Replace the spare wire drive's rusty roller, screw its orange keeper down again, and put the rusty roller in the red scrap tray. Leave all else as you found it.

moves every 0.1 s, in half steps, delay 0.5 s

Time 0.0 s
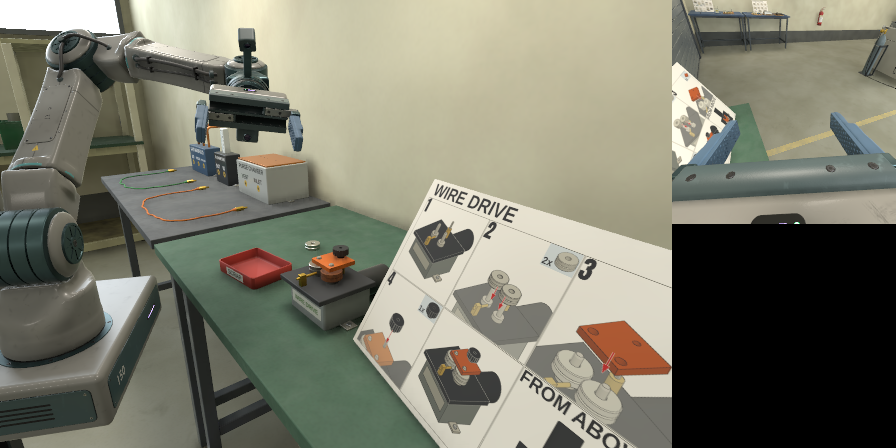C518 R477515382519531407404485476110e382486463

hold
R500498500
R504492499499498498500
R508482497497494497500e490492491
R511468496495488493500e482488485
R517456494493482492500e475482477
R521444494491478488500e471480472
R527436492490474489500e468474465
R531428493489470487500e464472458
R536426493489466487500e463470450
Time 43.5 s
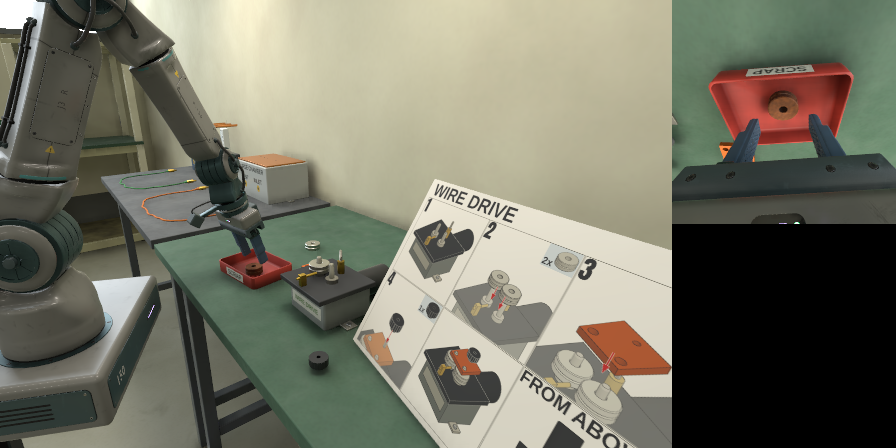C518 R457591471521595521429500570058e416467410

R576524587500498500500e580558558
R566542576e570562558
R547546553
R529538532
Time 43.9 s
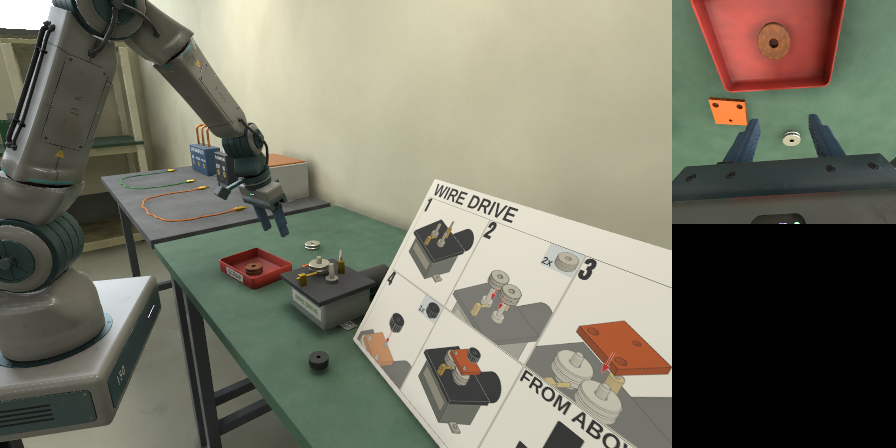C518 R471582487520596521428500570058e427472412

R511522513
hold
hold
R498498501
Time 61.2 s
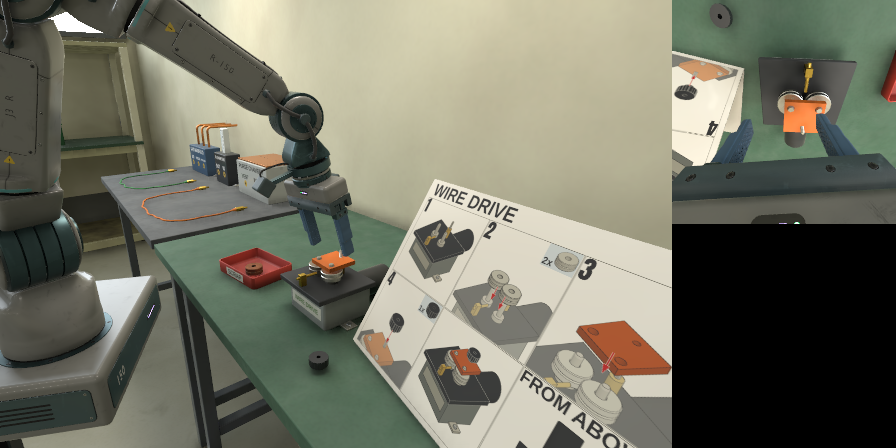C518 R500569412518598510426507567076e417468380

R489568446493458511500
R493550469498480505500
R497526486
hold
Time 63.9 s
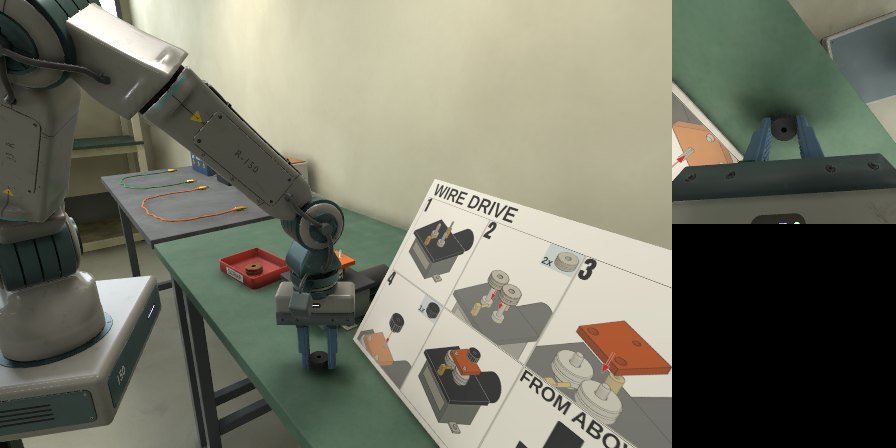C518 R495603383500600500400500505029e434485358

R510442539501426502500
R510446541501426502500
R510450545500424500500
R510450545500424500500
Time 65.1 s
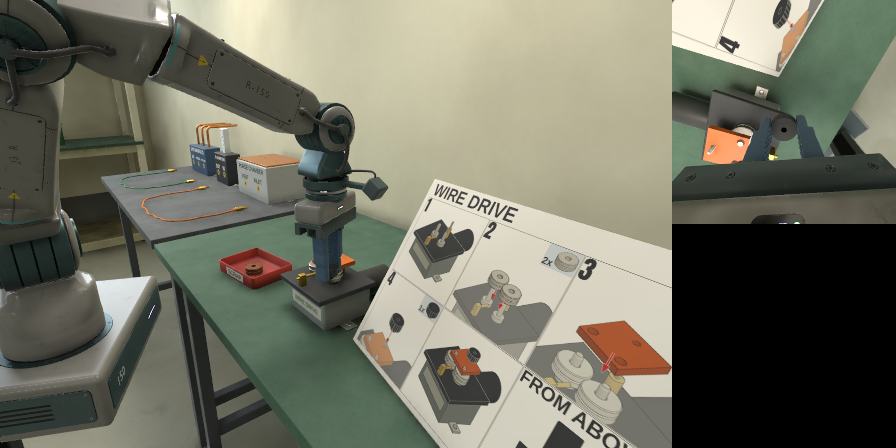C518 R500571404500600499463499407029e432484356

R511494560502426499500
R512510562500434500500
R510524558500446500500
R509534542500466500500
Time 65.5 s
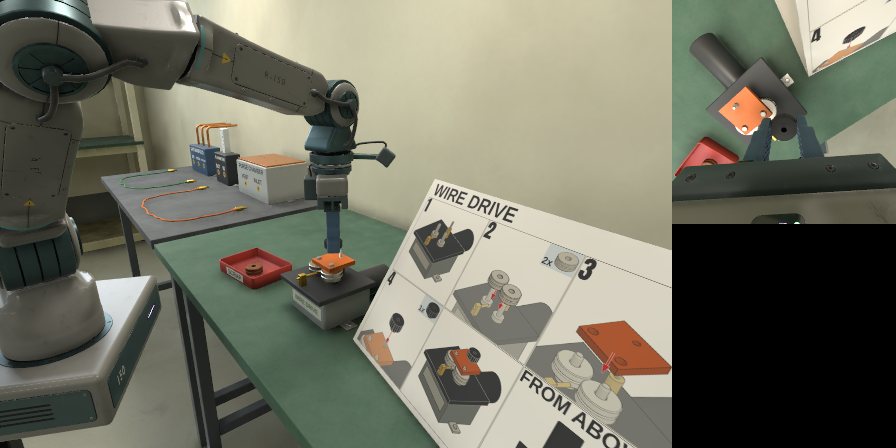C518 R503565415500600499514499401029e439489357

R505532519
R499520504500496500500
hold
R500502500
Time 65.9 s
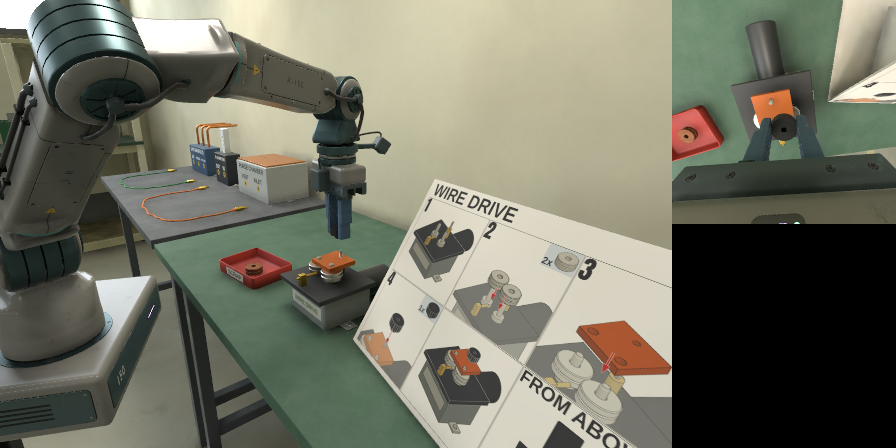C518 R505566427500600499557500418029e449495361

hold
hold
R500502500
R497506499
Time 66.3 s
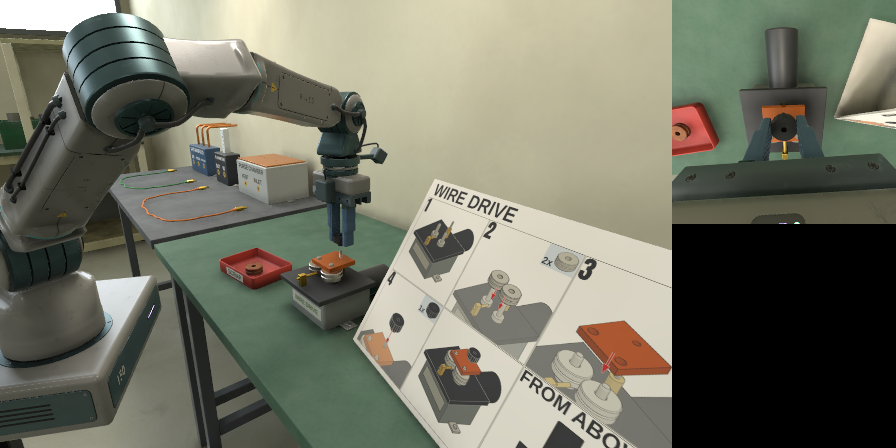C518 R505571430499600499563500422029e452498362

R497510499
R498510501
R500510500e505510496
R500510500
R501510497
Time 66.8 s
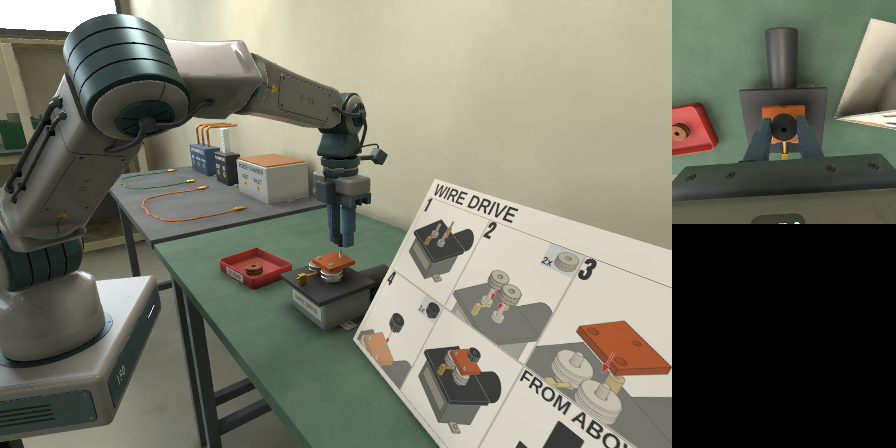C518 R505572430499600499563500422029e452498362

R500510500
R500512500
R500512500
R500508500
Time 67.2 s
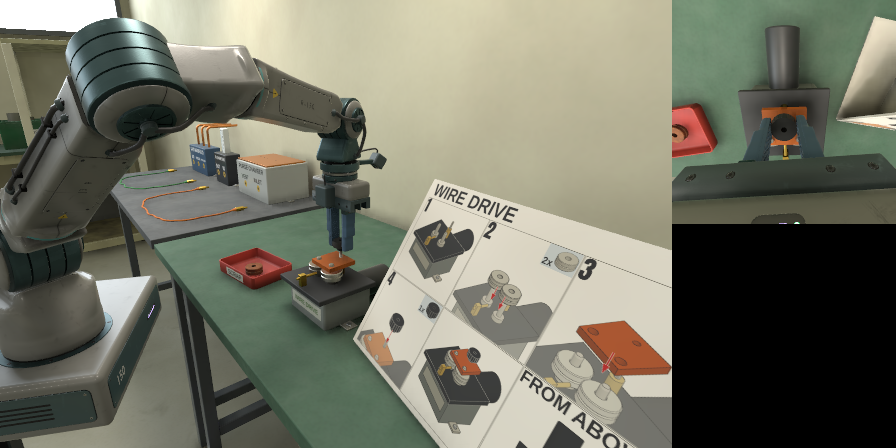C518 R505574430499600500563500422029e453499361

hold
R502502499
hold
hold
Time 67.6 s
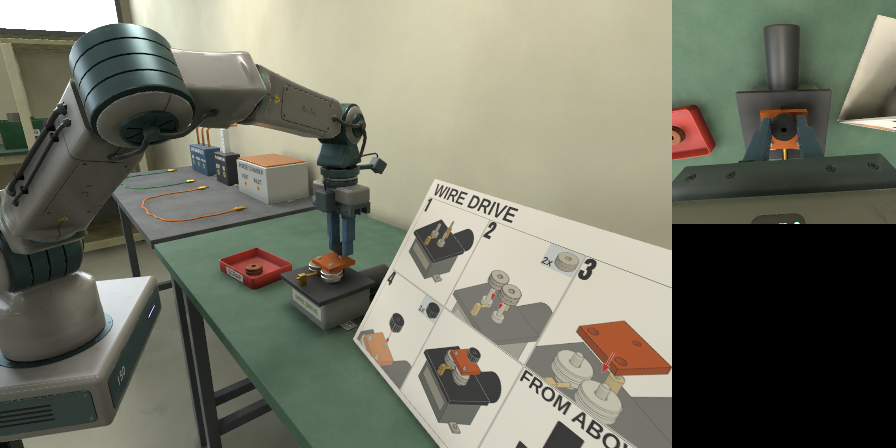C518 R505576430499600500563500422029e453500361

R502502499499546498500
R502502499499592498500
R502502499499618498500e479460529
R500502500500620500500
R500502500498620501500
R500502500498620501500
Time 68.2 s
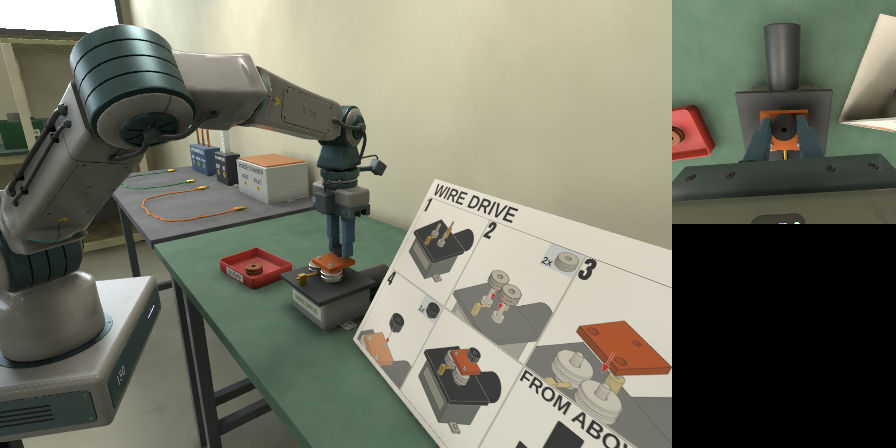C518 R505576430499600500547500412029e453499362

R500502500498620501500e479466537
R501502502498618501500
R501502502498618501500
R501502502498618501500
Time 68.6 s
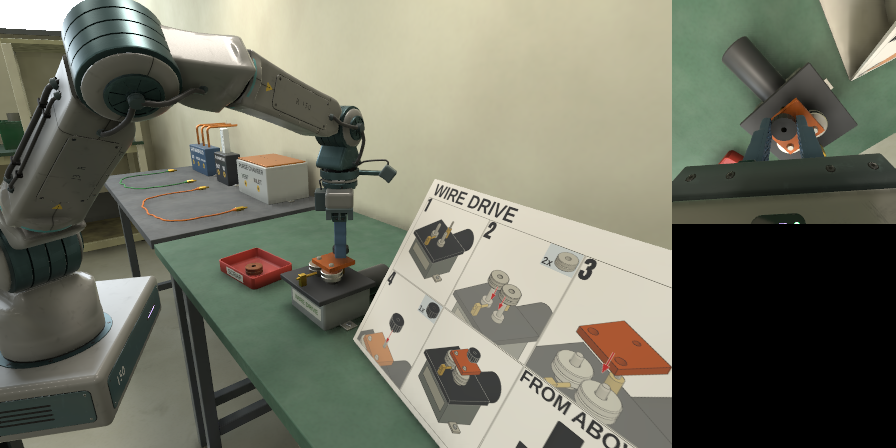C518 R505576430500600500477500403029e448491368

R501502502498620501500e484476538
R501502502498620501500
R501502502501618502500
R501502502501618502500
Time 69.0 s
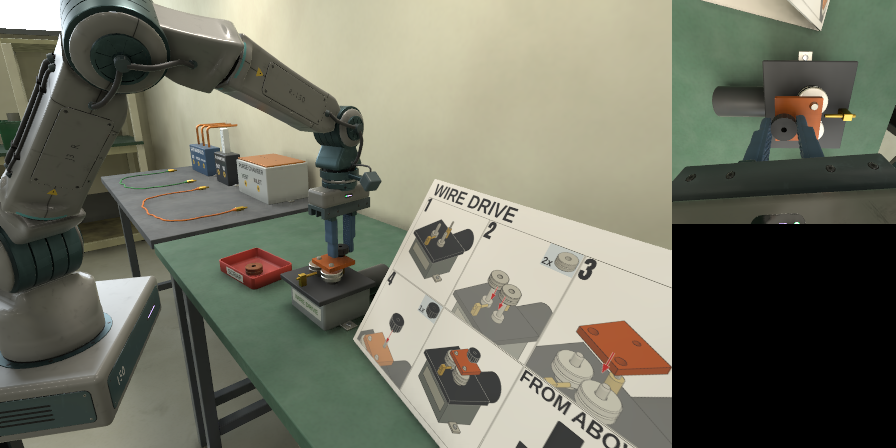C518 R505576430500600500408500460028e444484376

R501502502501618502500
R501502502501620502500
R501502502501620502500e491490529
R501502502501618502500
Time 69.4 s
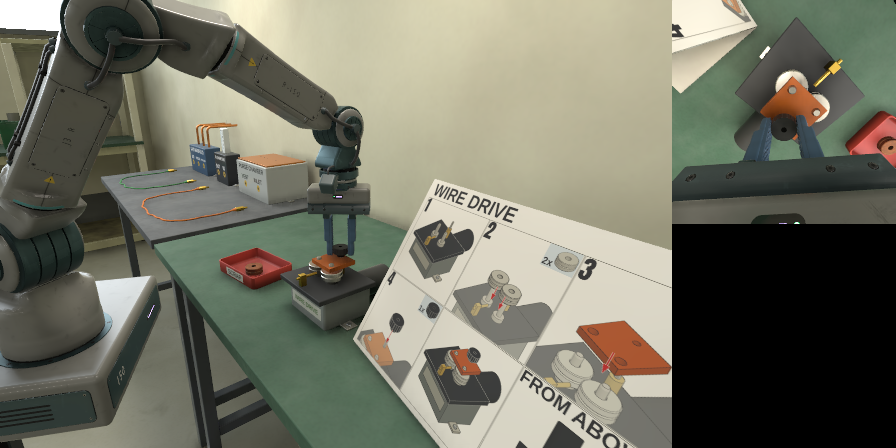C518 R505576430500600500405500531028e440479383

R501502502501618502500
R501502502501618502500
R501502502501618502500
R503502501500618500500
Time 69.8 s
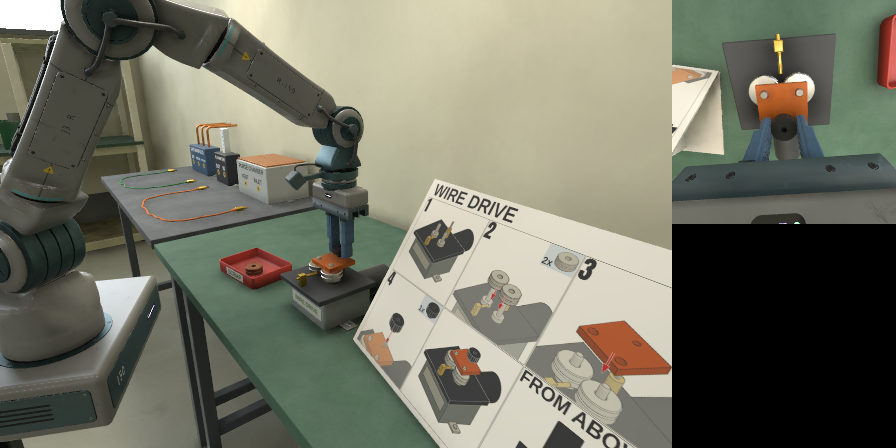C518 R505576430500600500459500591028e437476391

R503502501500620500500e493496522
R503502501500620500500
R501502502500618500500
R501502502500618500500
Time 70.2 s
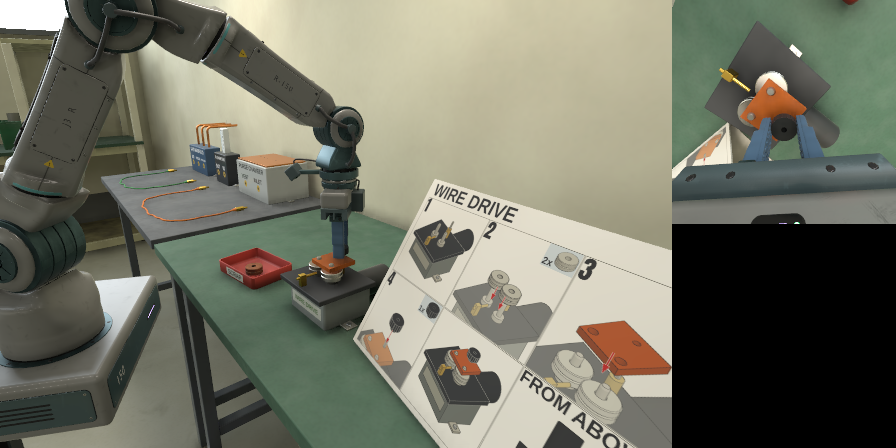C518 R505576430500600499538501592028e435475397

R501502502500618500500
R501502502501620502500
R500502500501620502500
R500502500501616502500e495500517
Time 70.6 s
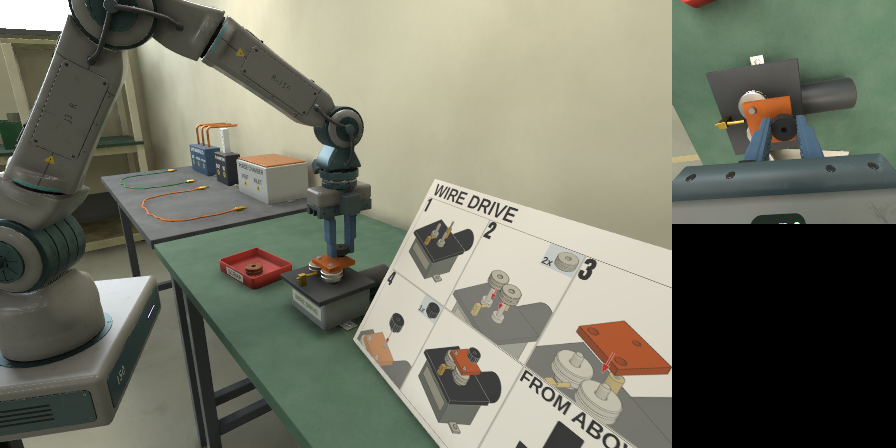C518 R505576430500600499597500525028e433474402

R500502500501604502500
R500502500501592502500
R501502502501576502500e496500525
R501502502501546502500
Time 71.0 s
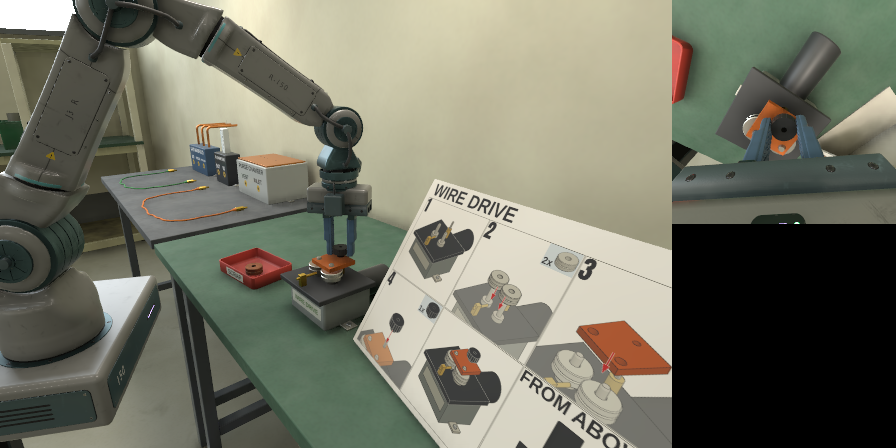C518 R505576429500600499584500445028e432473407

R501502502501518502500
hold
hold
R501502502502486499512
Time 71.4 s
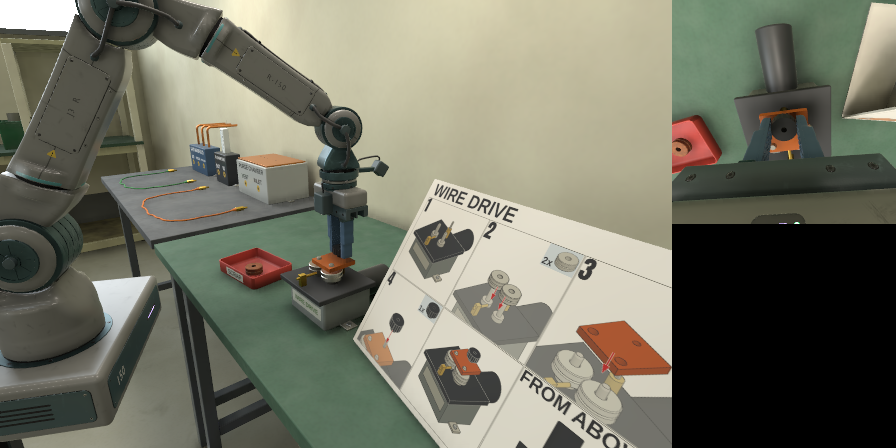C518 R505576429500600499543499410028e431473411

R501502502502468499500
R500502500500434500500
R501500497500404500500
R500498500500386500500
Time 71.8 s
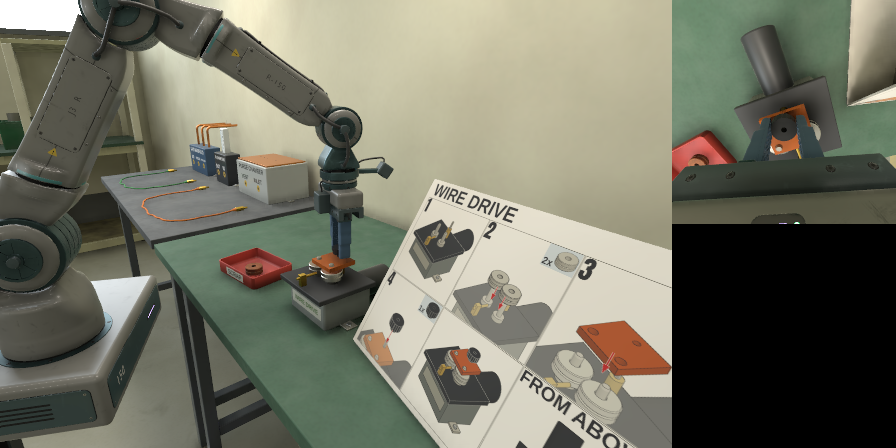C518 R505576429500600499535499406028e431473412

R500498500500384500500
R500500500500384500500
R500500500500384500500
R500500500500382500500
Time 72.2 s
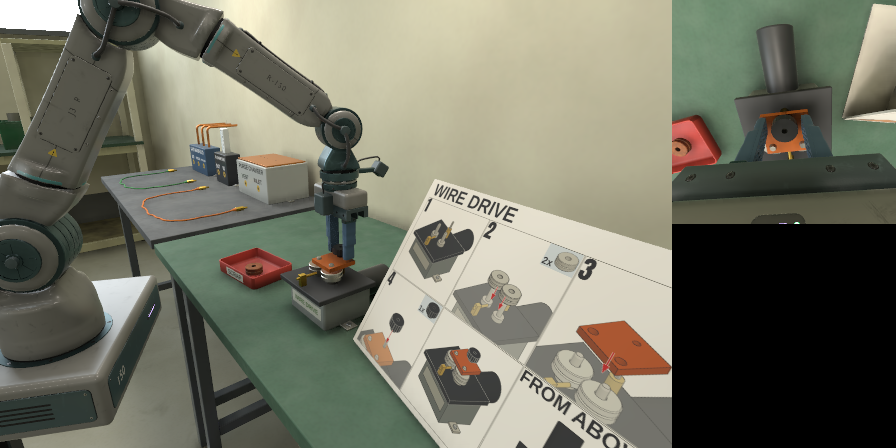C518 R505577430500600499569500428040e431473410

R500500500500382500500
R500500500502384499500
R502500499502384499500e508504469
R500500500499384498500
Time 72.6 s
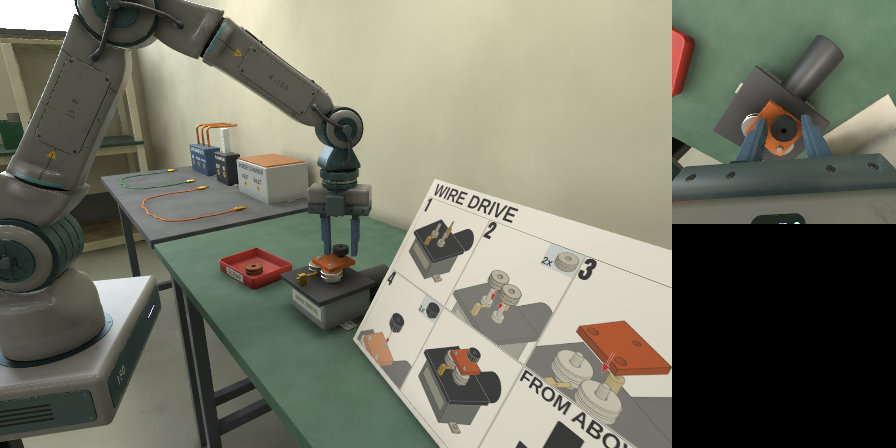C518 R505576430500600499600500500040e432473406

R500500500499384498500
R498500501500384500500
R500500500500384500500
R502500499500382500500e514510467
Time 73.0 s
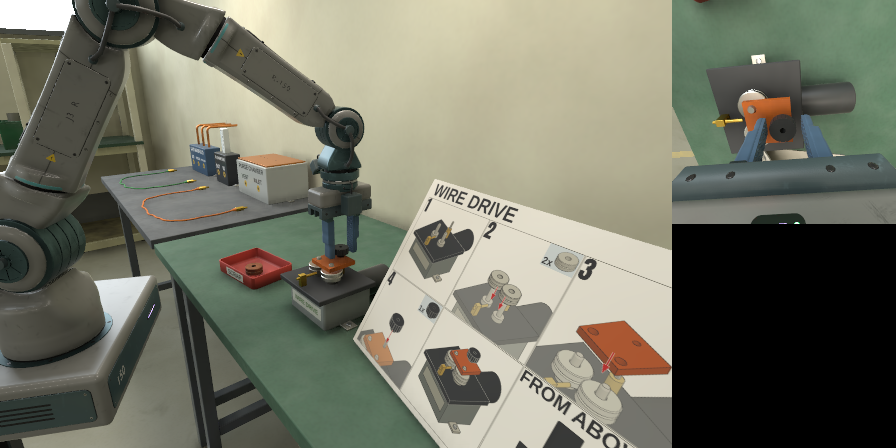C518 R505576430500600500561500579040e434474401

R500500500500382500500
R499500498500384500500
R500500500500384500500
R501500502500384500500
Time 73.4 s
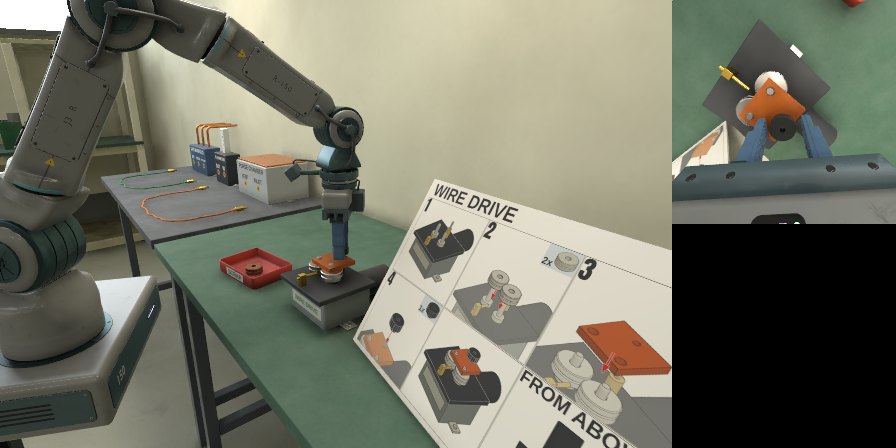C518 R505577430500600500485500599040e435475396

R500500500500384500500e515516465
R500500500500384500500
R500500500500384500500
R500500500500384500500
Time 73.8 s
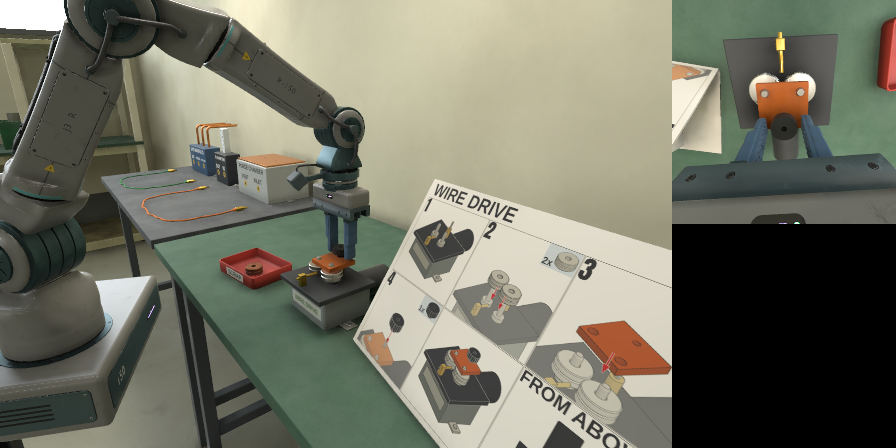C518 R505576430500600500424500565040e438477390

R500500500500384500500e517522460
R499500498502384499500
R500500500502384499500
R500502500500382500500
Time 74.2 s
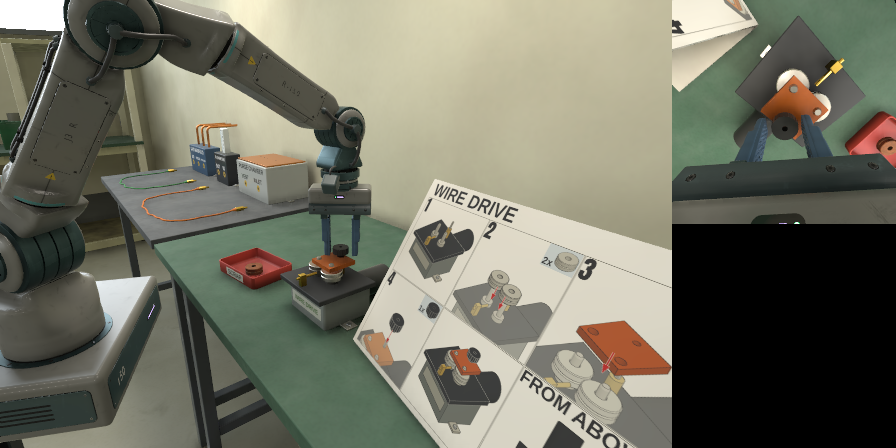C518 R505576430499600499402499480040e441480383

R501500502500382500500
R500500500500384500500e524536460
R499500498500384500500
R499500498500384500500
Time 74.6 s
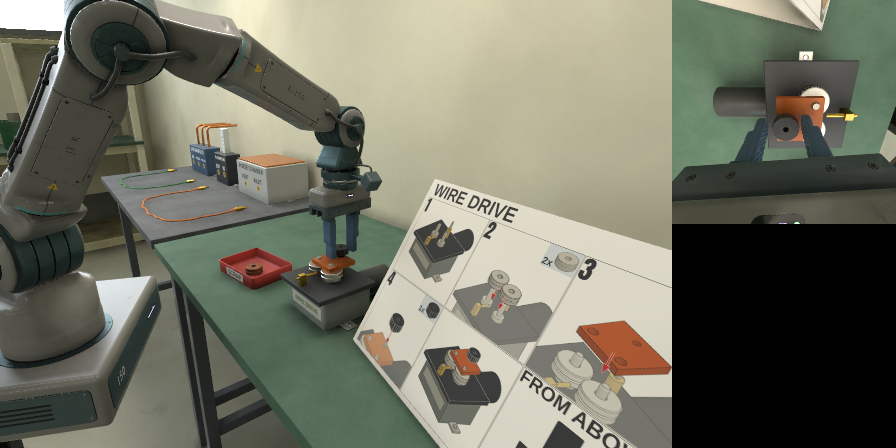C518 R505576430500600500438500421040e444485375

R500500500500392500500
R500500500502428499500
hold
hold
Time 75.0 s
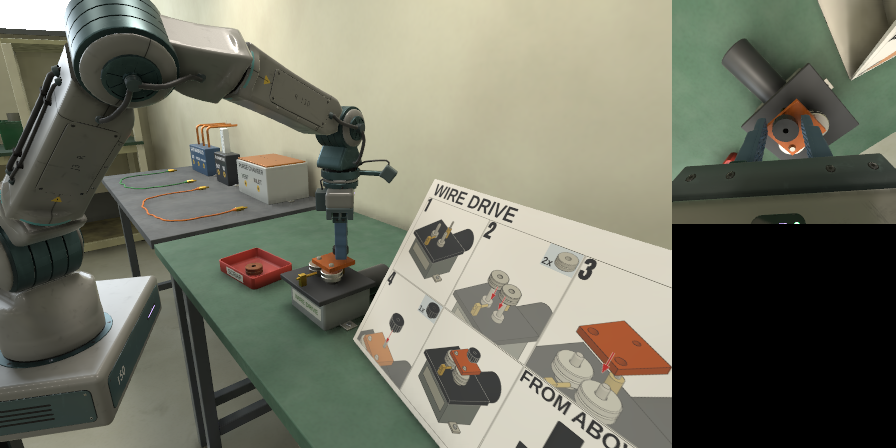C518 R505576430500600499515499401040e449492368

hold
R501500502500500500478
hold
hold
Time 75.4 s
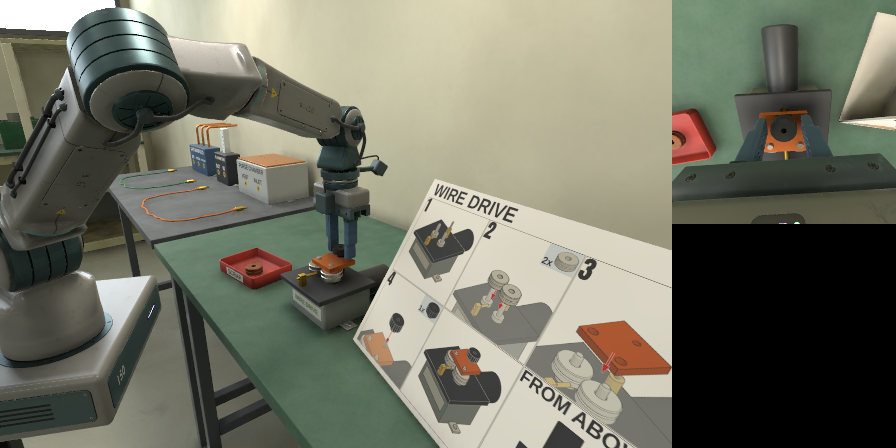C518 R505576430500600500563500422040e452497364

R500500500
R500500500500526500500
R500500500500570500500
R500500500498604501500e482468528
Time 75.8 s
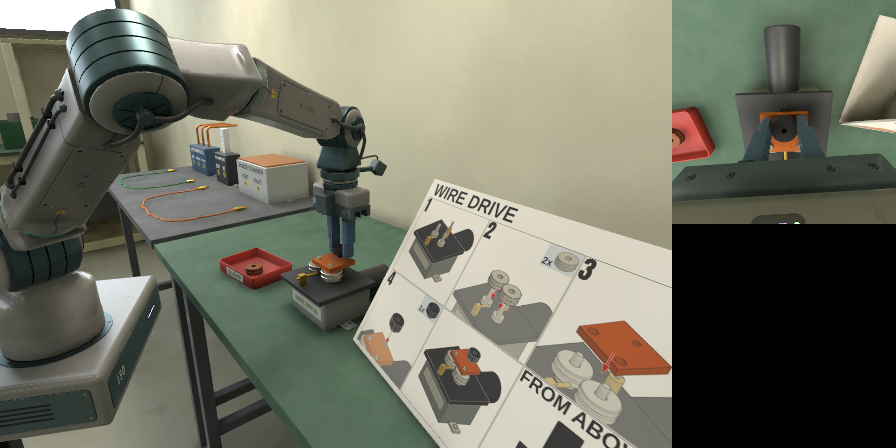C518 R505576430500600500563500422028e452497364

R500500500498616501500
R498500501500618500500
R499500503500618500500
R499500503498618501500
R499500503500620500500e482474538
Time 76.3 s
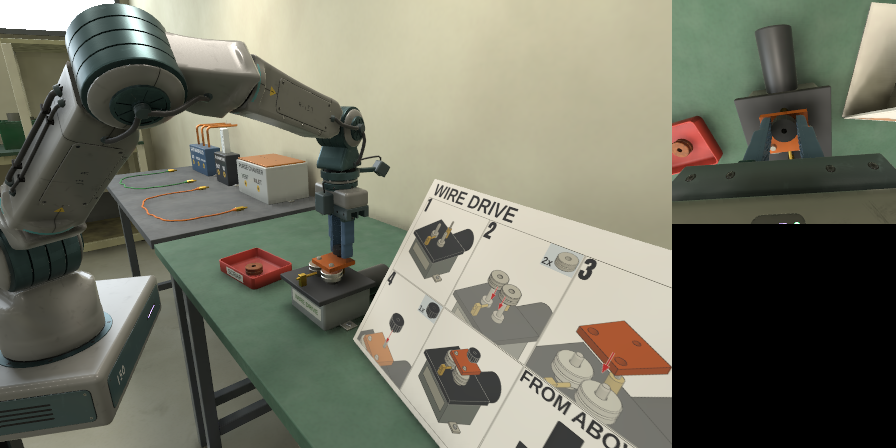C518 R505576430500600500537500407028e449493367

R499500504500620500500
R499500504501618502500
R499500504501618502500
R501500504500618500500
